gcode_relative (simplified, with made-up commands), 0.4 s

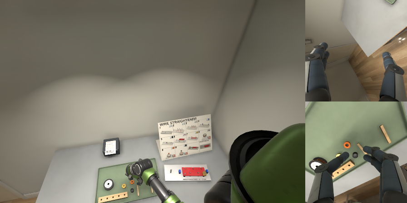R 491 -146 884, 0 -1 -100, -80 -60 1, 33, tips 0 -26 145, 12 25 146, -12 25 146. L 401 277 1104, 73 13 -67, -66 -12 -74, 126, tips 0 75 145, 12 -74 147, -12 -74 147. Base. Camera 105 -44 1838, 67 -39 -63, -51 -86 0

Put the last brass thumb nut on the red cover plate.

T1 G91 G1 X22.7 Y50.3 Z-31.2 A0.0 B0.2 C8.8 S33.4
T2 G91 G1 X0.2 Y0.4 Z-0.2
